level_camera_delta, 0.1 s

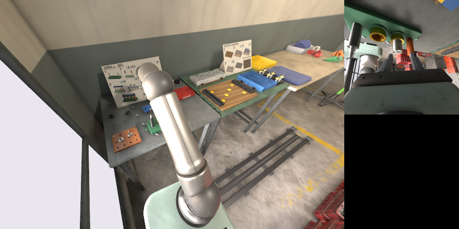R -41 473 555, 57 74 -36, 53 0 85, 48. Base. Head -22 46. Camera 599, 0 72 69, 100 0 0

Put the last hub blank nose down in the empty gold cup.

R474505533520500531509 B500500500 E500500
